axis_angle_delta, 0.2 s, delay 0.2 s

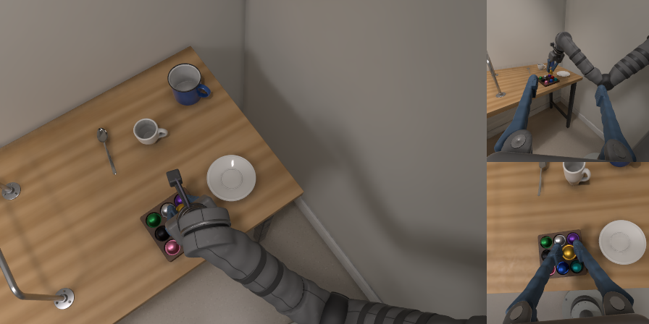R 634 -272 87, 46 -21 -86, -43 -90 0, 24. L 374 121 228, 31 -95 -7, -95 -31 -8, 124. Camera 423 -140 915, 15 -33 -93, -90 -44 1

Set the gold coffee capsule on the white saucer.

right position: -3.7 -9.1 0.0; rotation: -0.14 0.04 0.99 2.6; gripper: 2.1
left position: 0.0 0.0 0.0
